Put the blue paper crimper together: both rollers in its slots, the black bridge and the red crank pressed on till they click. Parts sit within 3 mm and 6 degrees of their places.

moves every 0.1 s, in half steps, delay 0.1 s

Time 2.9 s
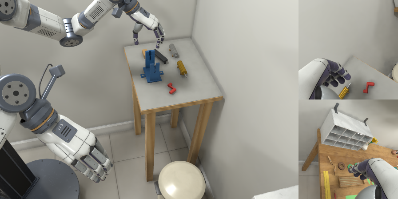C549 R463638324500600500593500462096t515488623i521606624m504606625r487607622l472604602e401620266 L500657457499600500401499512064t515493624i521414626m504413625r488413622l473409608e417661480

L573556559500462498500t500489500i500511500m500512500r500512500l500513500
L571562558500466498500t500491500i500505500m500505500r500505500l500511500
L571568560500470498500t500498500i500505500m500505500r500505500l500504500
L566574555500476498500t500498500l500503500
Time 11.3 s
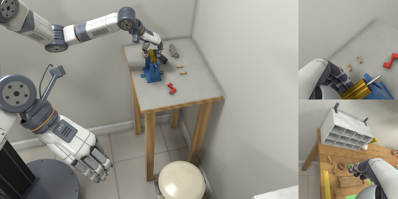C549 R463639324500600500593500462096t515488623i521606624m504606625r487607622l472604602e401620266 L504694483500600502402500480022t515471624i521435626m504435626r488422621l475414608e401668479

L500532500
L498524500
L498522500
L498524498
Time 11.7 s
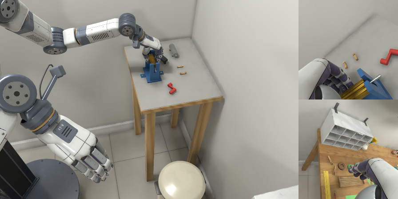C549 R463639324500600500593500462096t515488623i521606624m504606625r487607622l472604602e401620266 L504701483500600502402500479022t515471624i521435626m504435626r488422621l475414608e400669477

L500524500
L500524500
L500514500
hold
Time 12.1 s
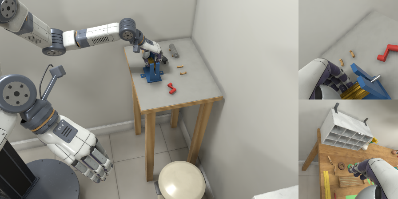C549 R463639324500600500593500462096t515488623i521606624m504606625r487607622l472604602e401620266 L504706483499600502402500480022t516471624i521435626m504435626r488422621l475414608e399670476

hold
L498498500
hold
Lt497510500i500496500m500496500l499493498
Lt497511499m500496499
Lt498511499i499496499m501496499l500494498
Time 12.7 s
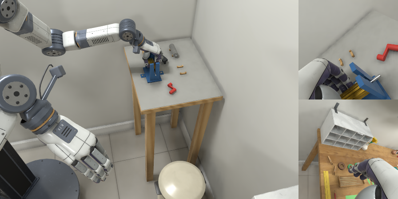C549 R463639324500600500593500462096t515488623i521606624m504606625r487607622l472604602e401620266 L504706483500600502402500480023t515472624i521434626m504434626r488422621l475413608e399671475

L500502500t499506500i499496500m500495500l500497499
Lt500499501i500496500m500495501
Lt500497501
Li501499500l501499500
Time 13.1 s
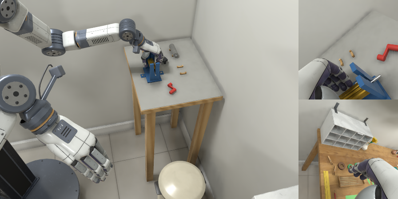C549 R463639324500600500593500462096t515488623i521606624m504606625r487607622l472604602e401620266 L504706483500600502402500479039t513482624i520429625m504428625r488422621l473407606e399671475

Lt500498500
Ll500499500
Ll500498500
Ll500498499
Ll500497499
Ll500497499
L500496500t502500500i500501500m500501499r500505500l499516504
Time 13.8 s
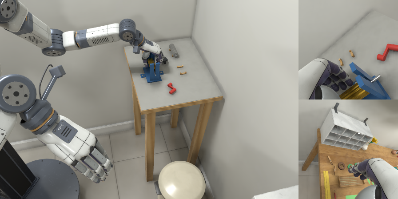C549 R463639324500600500593500462096t515488623i521606624m504606625r487607622l472604602e401620266 L504706483500600502402500479037t513479624i521428625m504426626r487422621l473403605e399671475

L500474500t502496499i500503499m500502499l499523504
L500448500t502501500i500501500m500501500l500512503
L500420500t501497500i500502500m500501500l500508500
L503408505t501494500i500503500m500502500
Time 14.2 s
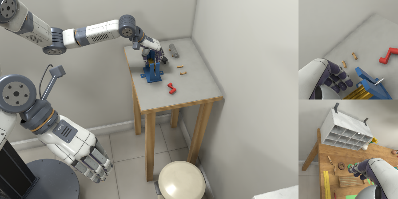C549 R463639324500600500593500462096t515488623i521606624m504606625r487607622l472604602e401620266 L504700483500600502402500479035t515478624i521429625m504427625r487427621l472420610e400670476

L519422527501500496500t501491498i500505499m500503499
L536450553502498492500t500503500i500498500m500499500
L549482576500498490500t499506501m500499501
L557506588501498488500m500498501
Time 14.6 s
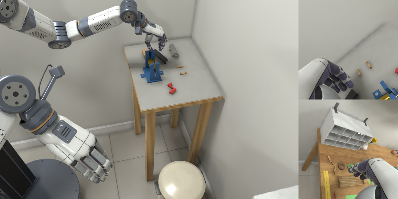C549 R463639324500600500593500462096t515488623i521606624m504606625r487607622l472604602e401620266 L509686490503600503402504479029t516474623i521431625m504429625r488427621l472425609e405665481

L560526593503498486500
L558536590503498486500i500499500
L555550585503498486500
L550558580503498488500
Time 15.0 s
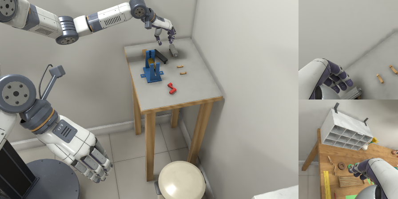C549 R463639324500600500593500462096t515488623i521606624m504606625r487607622l472604602e401620266 L521691508512599503403512478036t515478625i521428625m504428626r488427621l472425609e412661483

L546568571503498488500
L540564562503498488500
L529554545
L520536533503498495500
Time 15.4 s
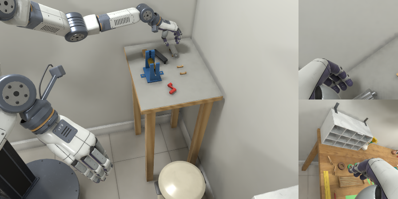C549 R463639324500600500593500462096t515488623i521606624m504606625r487607622l472604602e401620266 L530704521519598504405519477036t515478625i521428625m504428626r487427621l472425609e422656482

L511520517
hold
hold
hold
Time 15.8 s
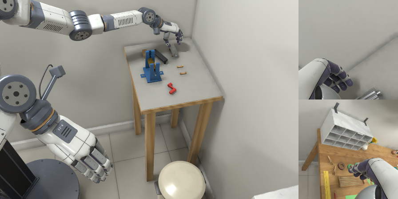C549 R463639324500600500593500462096t515488623i521606624m504606625r487607622l472604602e401620266 L532707524520598505405521476036t515478625i521428625m504428626r487427621l472425609e428653481

L500516500
L500528500
L500536498500502500500
L502532500
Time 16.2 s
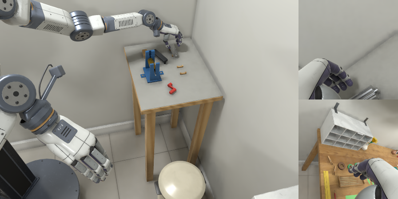C549 R463639324500600500593500462096t515488623i521606624m504606625r487607622l472604602e401620266 L532711524520598505405521477036t515478625i521428625m504428626r487427621l472425609e429653480

L500530500
L500526500
L500516500
L500506500
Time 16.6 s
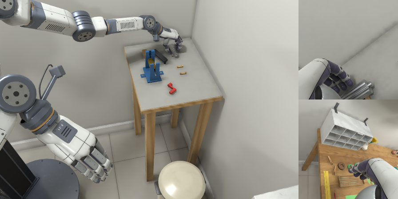C549 R463639324500600500593500462096t515488623i521606624m504606625r487607622l472604602e401620266 L532716524520598505405521477036t515478625i521428625m504428626r487427621l472425609e432652478

hold
hold
Lt500489500i500511500m500512500r500511500l500512500
Lt500496499i500501500m500502499r500506500l500506500
Lt501489498i500505499m500504499r500507500l501506500
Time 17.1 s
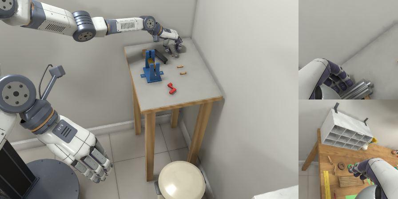C549 R463639324500600500593500462096t515488623i521606624m504606625r487607622l472604602e401620266 L532717524520598505405521477032t515477625i521430625m504430626r487429621l472427609e432652478

Lt500497499m500503499r501500500l501505500
Lt501490498i500507499m500506499r500501500
Lt501483495i500510498m500507498r500503499
Lt502480494i500511498
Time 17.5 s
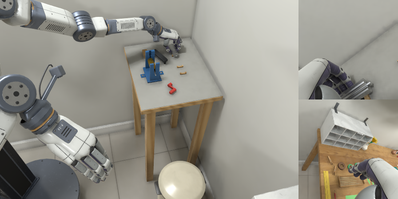C549 R463639324500600500593500462096t515488623i521606624m504606625r487607622l472604602e401620266 L532717524520598505405521477023t515472624i521434625m504434625r488433622l473437609e432652478

Lm501507498
hold
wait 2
Lr501495500l500492501
hold
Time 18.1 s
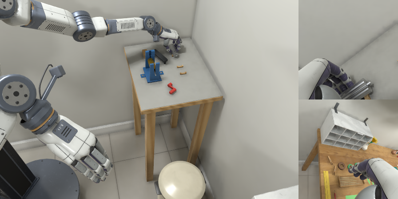C549 R463639324500600500593500462096t515488623i521606624m504606625r487607622l472604602e401620266 L532717524520598505405521477022t515471624i521434626m504434626r487434621l473438609e432652478

Lr502496499l500492500
Lt501482494r500494500l501492500
Lr499494500l501492500
Lr498494501l501492499
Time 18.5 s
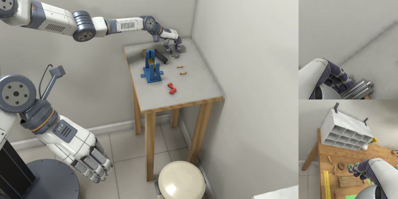C549 R463639324500600500593500462096t515488623i521606624m504606625r487607622l472604602e401620266 L532717524520598505405521477022t515470624i521434626m504434626r489428621l473428610e432652478

Ll502492499
Ll502492499
Ll501492498
hold
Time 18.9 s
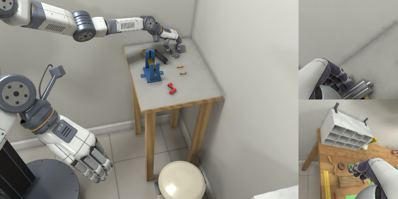C549 R463639324500600500593500462096t515488623i521606624m504606625r487607622l472604602e401620266 L532717524520598505405521477022t516470624i521434626m504434626r487422622l475416609e432652478

hold
L499476496
L494450489500500502500
L483422474499500504500
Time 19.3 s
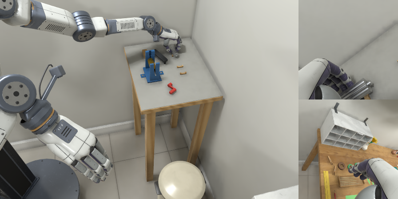C549 R463639324500600500593500462096t515488623i521606624m504606625r487607622l472604602e401620266 L532716524520598505405520477022t515470624i522434626m504434626r487422622l474412608e431653478

L468408456498500508500e434528521
L459402442498500510500e439524516
L458406436498500510500e450516514
L456420429497500512500
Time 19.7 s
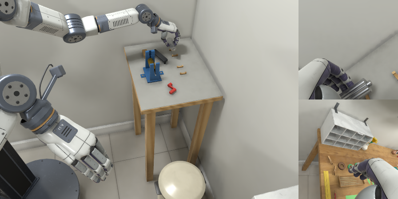C549 R463639324500600500593500462096t515488623i521606624m504606625r487607622l472604602e401621266 L527700516516599504404516477022t515470624i522434626m504434626r487422622l474412608e419658482

L451436424496500511500
L446458417495500513500
L443476412495500513500
L444490410496502511500
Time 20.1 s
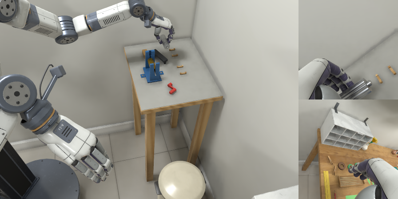C549 R463639324500600500593500462096t515488623i521606624m504606625r487607622l472604602e401620266 L517687502508600503403509476022t515470624i522434626m504434626r487422622l474412608e410661483

L447498415496502511500
L457512435
L470522457499500506500
L486518479
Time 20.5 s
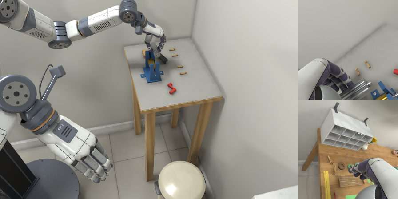C549 R463639324500600500593500462096t515488623i521606624m504606625r487607622l472604602e401620266 L506687485501600501403502477022t515470624i522434626m504434626r487422622l474412608e404666481

hold
hold
hold
hold
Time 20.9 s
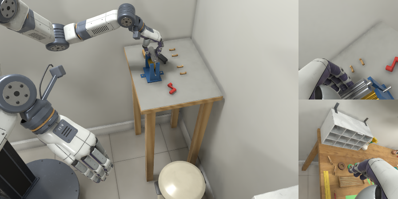C549 R463639324500600500593500462096t515488623i521606624m504606625r487607622l472604602e401620266 L504689483500600501403500477022t515470624i522434626m504434626r487422622l474412608e402667479

L498504500500502500500
L498510500
L496516499
L498516500
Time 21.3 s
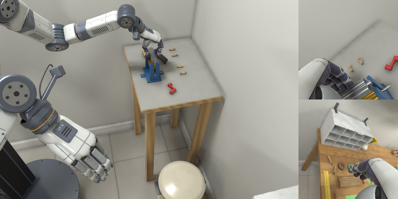C549 R463639324500600500593500462096t515488623i521606624m504606625r487607622l472604602e401620266 L504691483500600500403500478022t515470624i522434626m504434626r487422622l474412608e402667479

L498514500
L500512500
L500516500
L500520500
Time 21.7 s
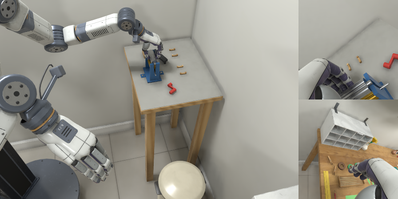C549 R463639324500600500593500462096t515488623i521606624m504606625r487607622l472604602e401620266 L504695483500600500403500478022t515470624i522434626m504434626r487422622l474412608e401668479

L498524500
L500522500
L498514498
hold
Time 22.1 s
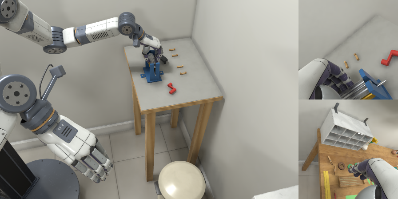C549 R463639324500600500593500462096t515488623i521606624m504606625r487607622l472604602e401620266 L504700483500600500403500478022t515470624i522434626m504434626r487422622l474412608e400669477

hold
L500498500
hold
Lt497510500i500495500m500495500l500495499
Lt497511499i500496499m500496499
Lt497511499m501496499l500495499
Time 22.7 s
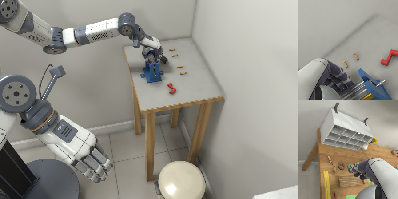C549 R463639324500600500593500462096t515488623i521606624m504606625r487607622l472604602e401620266 L504700483500600500403500478026t514473624i522432626m504432626r487422622l474410607e400669477

L500502500t499506500i500495500m500495500l500496499
Lt500500501i500497501l500496499
Lt500498501l500496499
Lt500497501l500496499
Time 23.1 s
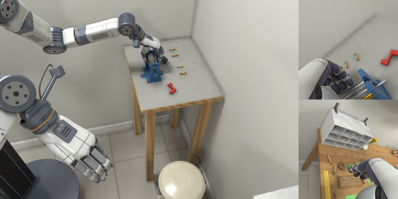C549 R463639324500600500593500462096t515488623i521606624m504606625r487607622l472604602e401620266 L504700483500600501403500478039t513481624i522427626m505426626r487422622l473404606e400669477

Ll500496498
L498500500l499495497
Ll500496498
Lr500499500l500497498
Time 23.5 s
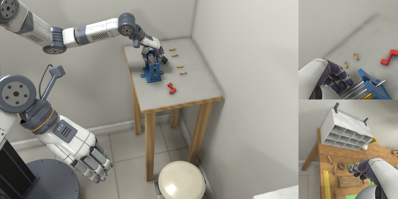C549 R463639324500600500593500462096t515488623i521606624m504606625r487607622l472604602e401620266 L504700483500600501403500478037t513478624i522427626m505426626r487422622l473401605e400669477

Ll500496498
Ll500497498
L500496500l500499500
L500480500l500499500
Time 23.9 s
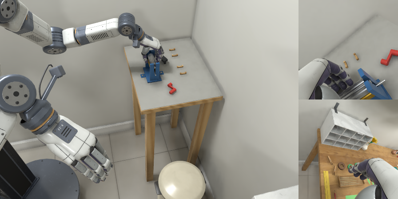C549 R463639324500600500593500462096t515488623i521606624m504606625r487607622l472604602e401620266 L504700483500600500403500478037t513478624i522427626m505426626r487422622l472397603e400669477

L502460500
L502444500
L500436500
L500446500
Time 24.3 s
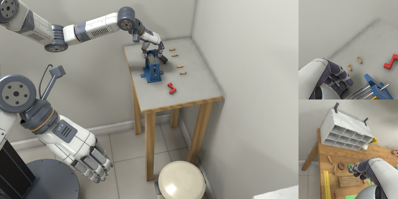C549 R463639324500600500593500462096t515488623i521606624m504606625r487607622l472604602e401620266 L504691483500600501403500478037t513478624i522427626m505426626r487421622l472397603e401668479

L500462500
L500480500
hold
hold
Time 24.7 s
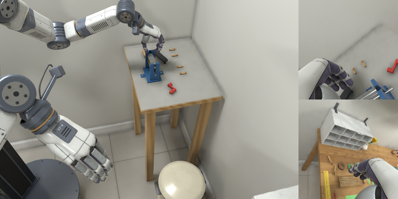C549 R463639324500600500593500462096t515488623i521606624m504606625r487607622l472604602e401620266 L504685483500600501403500477037t513478624i522427626m505426626r487421622l472397603e403666481

hold
Lt500501500i500499500
Lt500508501i500491501m500495500r500504499l500499500
Lt501520501i501482501m500485501r501521488l502519506
Lt502524500i502473499m501480502r502538465l505550499
Lt502524498i502476497m502478500r503532450l507562472
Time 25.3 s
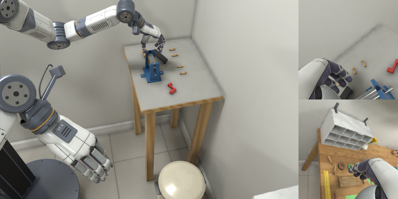C549 R463639324500600500593500462096t515488623i521606624m504606625r487607622l472604602e401620266 L504685483500600501403500478062t513491626i522414627m504416627r488436615l473408607e403666481

Lt502516497m502481498r502515459l504541454
Lt501510498i500495499r501502483l502515461
Li500499500r500500497l500500484
Lr500500498
